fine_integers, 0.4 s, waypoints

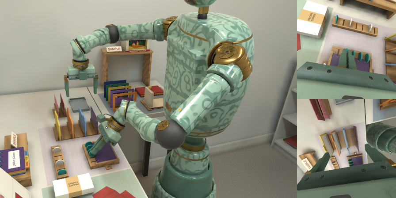R 494 -179 993, 0 0 -100, -100 -8 0, 110. L 481 62 851, 64 5 -77, 8 -100 0, 3. Base. Camera 628 980 1546, -33 -83 -44, -94 33 8
49424,-17938,99276,23063,-21303,47,11000,48099,6151,85068,-29270,-1105,-10602,326,0,0,0

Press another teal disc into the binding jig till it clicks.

49409,-17943,99279,23063,-21304,50,11000,47961,6373,84316,-29268,-1108,-10602,27,0,4,3
